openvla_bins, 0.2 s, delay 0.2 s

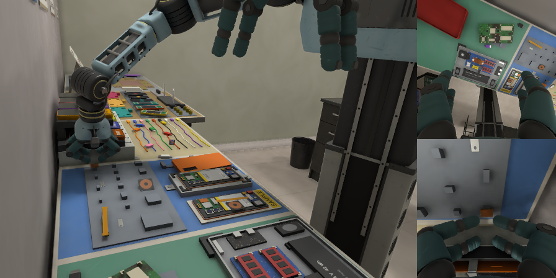R -310 57 796, -18 83 53, -91 7 -41, 17, tips 19 -17 109, 19 17 109, -19 17 109, -19 -16 109. L 73 -93 308, -7 94 32, -70 -28 66, 112, tips 19 66 131, 19 -66 131, -19 -66 131, -19 66 131. Base. Camera 356, 7 -94 -32

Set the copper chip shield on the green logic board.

128 129 129 128 128 128 41 128 128 128 128 128 128 128 128 128 128 128 128 128 128 128 128 128 128 255 128 128 128 128 128 128 128 128 128 128 128 128 128 128 128
